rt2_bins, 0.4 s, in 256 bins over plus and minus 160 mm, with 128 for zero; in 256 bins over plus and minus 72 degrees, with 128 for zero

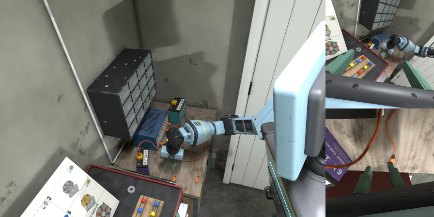R 482 -329 81, 18 15 -97, -98 10 -17, 36. L 481 87 414, 23 -93 -28, -96 -27 12, 110. Base. Camera 397 331 1077, 10 -75 -66, -99 -5 -9

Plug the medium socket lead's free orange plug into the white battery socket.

0 110 135 114 148 137 111 172 128 128 128 128 128 128 0 128 128 128
